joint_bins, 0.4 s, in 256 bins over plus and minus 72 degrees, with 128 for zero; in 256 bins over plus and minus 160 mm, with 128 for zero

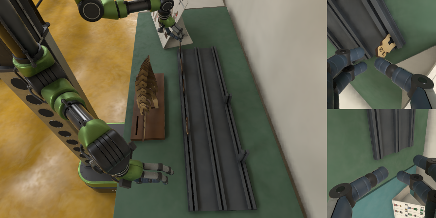R joints 47 -10 108 0 -97 -47, 387 -448 167, 64 1 -77, 77 1 64, 23, tips 0 1 141, 12 52 147, -12 29 147. L joints 21 -2 89 -19 -85 -53, 476 373 95, 47 -8 -88, -69 59 -42, 12, tips 0 -1 141, 12 -32 147, -12 -28 147. Torso joints 817. Base. Camera 451 -653 810, -6 59 -80, 100 0 -7

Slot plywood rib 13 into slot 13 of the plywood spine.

128 128 128 128 128 128 46 128 128 128 128 128 128 128 128 128 127 128 122 127 133 131 24 128 128 128 128 128 128 128 128 128 128 128 128 128
